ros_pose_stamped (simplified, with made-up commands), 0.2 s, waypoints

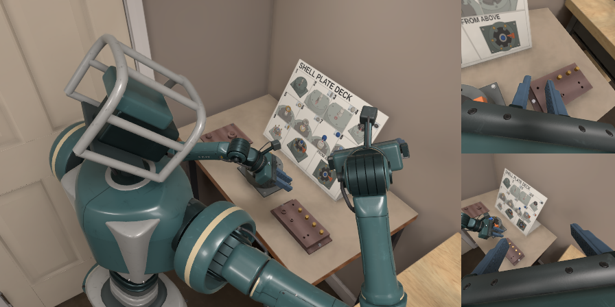R 350 -359 505, 83 25 -49, 47 -80 38, 110. L 501 -115 111, 43 -63 -64, -83 -56 0, 27. Base. Camera -273 -513 1037, 57 46 -68, 63 -78 -1
right_pose: {position: {x: 0.3498, y: -0.3594, z: 0.5047}, orientation: {x: 0.804, y: 0.317, z: 0.501, w: 0.040}}
right_gripper: {position: 0.1100}
left_pose: {position: {x: 0.5009, y: -0.1153, z: 0.1107}, orientation: {x: 0.802, y: -0.423, z: 0.373, w: 0.197}}
left_gripper: {position: 0.0266}
base: {forward: 0.0000, left: 0.0000, turn_left: 0.000}

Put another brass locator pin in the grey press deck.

right_pose: {position: {x: 0.3497, y: -0.3593, z: 0.5047}, orientation: {x: 0.804, y: 0.318, z: 0.502, w: 0.040}}
left_pose: {position: {x: 0.4900, y: -0.1445, z: 0.0885}, orientation: {x: 0.795, y: -0.428, z: 0.378, w: 0.203}}
base: {forward: 0.0000, left: 0.0002, turn_left: 0.000}
